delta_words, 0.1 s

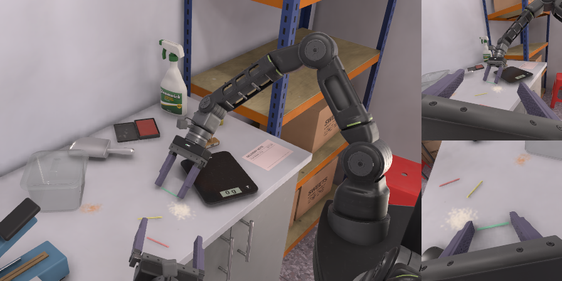R -83 843 1021, -44 69 -57, -79 0 61, 74. L -55 689 685, 0 7 100, 93 36 -3, 110. Camera 861, 2 55 83, 100 -4 0

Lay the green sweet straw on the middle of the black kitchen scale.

R right 0 close 3
